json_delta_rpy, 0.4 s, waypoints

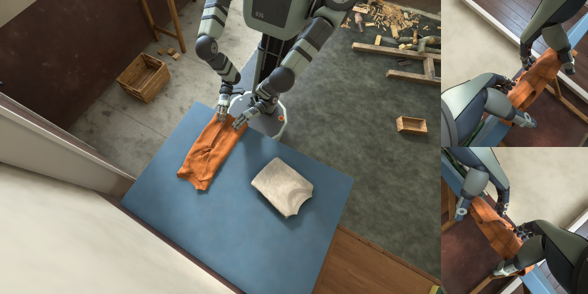R 428 -37 825, 65 23 -73, 68 25 69, 77, tips 12 -5 104, 18 84 105, 3 84 105, -11 85 102. L 427 49 826, 64 -24 -73, -69 25 -68, 77, tips 12 5 105, 18 -84 105, 3 -84 106, -11 -84 102. Base. Camera 872 258 1748, -30 -23 -93, -51 86 -5

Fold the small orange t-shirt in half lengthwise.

{"right": {"position": {"x": -5.8, "y": -1.3, "z": 28.6}, "thumb": {"thumb_x": 0.1, "thumb_y": 0.0, "thumb_z": 0.0}, "index": {"index_x": -0.1, "index_y": -0.1, "index_z": 0.0}, "middle": {"middle_x": 0.1, "middle_y": 0.8, "middle_z": 0.0}, "ring": {"ring_x": 0.1, "ring_y": 0.0, "ring_z": 0.0}}, "left": {"position": {"x": -5.4, "y": -0.1, "z": 30.2}, "thumb": {"thumb_x": 0.1, "thumb_y": -0.1, "thumb_z": 0.0}, "index": {"index_x": -0.1, "index_y": 0.1, "index_z": 0.0}, "middle": {"middle_x": 0.1, "middle_y": -0.2, "middle_z": 0.0}, "ring": {"ring_x": 0.0, "ring_y": -0.2, "ring_z": 0.0}}, "base": {"forward": -0.1, "left": 0.0, "turn_left": 0.0}}
